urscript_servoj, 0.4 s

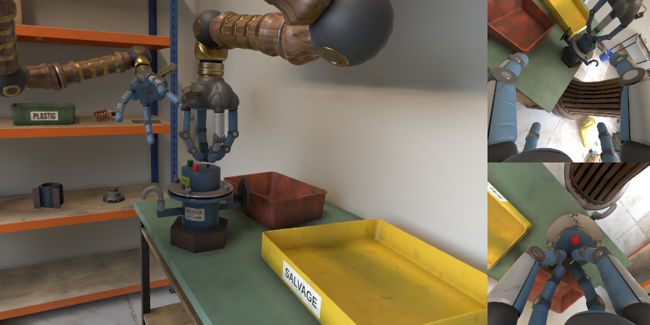R joints 31 62 -100 121 61 -96 11, 469 9 218, 0 0 -100, 18 98 0, 22, tips 0 -20 178, 21 0 178, 0 22 179, -21 0 178. L joints 93 43 -82 104 96 -105 97, 486 365 267, -11 -76 -64, -9 -64 76, 195, tips 0 110 179, 110 0 179, 0 -110 179, -110 0 179. Torso joints 517. Base. Camera 16 -762 401, 57 79 -22, 82 -58 4
servoj([0.5407, 1.0740, -1.7453, 2.1113, 1.0565, -1.6818, 0.1937]) # right
rq_move(226) # right
set_thumb([0.000, -0.020, 0.178]) # right
set_index([0.021, 0.000, 0.178]) # right
set_middle([0.000, 0.022, 0.179]) # right
set_ring([-0.021, 0.000, 0.178]) # right
servoj([1.6220, 0.7499, -1.4280, 1.8070, 1.6778, -1.8385, 1.6949]) # left
rq_move(0) # left
set_thumb([0.000, 0.110, 0.179]) # left
set_index([0.110, 0.000, 0.179]) # left
set_middle([0.000, -0.110, 0.179]) # left
set_ring([-0.110, 0.000, 0.179]) # left
set_torso([0.517])
set_base([0.000, 0.000, 0.0000])

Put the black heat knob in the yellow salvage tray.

servoj([0.6439, 1.0932, -1.7378, 2.0914, 1.0748, -1.6681, 0.1221]) # right
rq_move(245) # right
set_thumb([0.000, -0.006, 0.170]) # right
set_index([0.000, 0.001, 0.166]) # right
set_middle([0.000, -0.001, 0.166]) # right
set_ring([0.000, 0.000, 0.166]) # right
servoj([1.6214, 0.7498, -1.4280, 1.8074, 1.6775, -1.8381, 1.6959]) # left
set_base([0.000, 0.000, 0.0001])
